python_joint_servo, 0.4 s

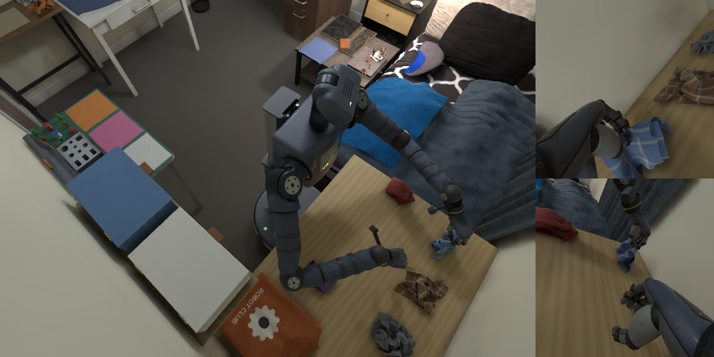R joints 49 42 -61 106 54 -58 11, 532 -104 93, 3 3 -100, 71 70 4, 41, tips 15 19 124, 21 75 125, 4 75 126, -13 75 122, -27 77 109. L joints 46 24 -43 73 44 -44 0, 709 129 85, 25 -13 -96, -85 45 -28, 0, tips 16 -43 123, 22 -58 126, 4 -57 125, -13 -52 122, -28 -54 109. Torso joints 721. Base. Camera 301 -566 1310, -29 33 -90, 79 62 -3
right.servo_j([0.847, 0.737, -1.062, 1.850, 0.944, -1.012, 0.200])
right.gripper.move(0.041)
right.move_thumb(0.015, 0.019, 0.124)
right.move_index(0.021, 0.075, 0.125)
right.move_middle(0.004, 0.075, 0.126)
right.move_ring(-0.013, 0.075, 0.122)
right.move_little(-0.027, 0.077, 0.109)
left.servo_j([0.796, 0.425, -0.743, 1.271, 0.775, -0.765, 0.002])
left.gripper.move(0.000)
left.move_thumb(0.016, -0.043, 0.123)
left.move_index(0.022, -0.058, 0.126)
left.move_middle(0.004, -0.057, 0.125)
left.move_ring(-0.013, -0.052, 0.122)
left.move_little(-0.028, -0.054, 0.109)
torso.move(0.721)
base.move(0.000, 0.000, 0.000)

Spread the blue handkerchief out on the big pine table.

right.move_thumb(0.015, 0.018, 0.124)
right.move_ring(-0.013, 0.074, 0.122)
left.servo_j([0.680, 0.481, -0.720, 1.355, 0.748, -0.660, 0.010])
left.move_thumb(0.019, -0.070, 0.108)
left.move_index(0.020, -0.038, 0.117)
left.move_middle(0.005, -0.049, 0.121)
left.move_ring(-0.013, -0.051, 0.122)
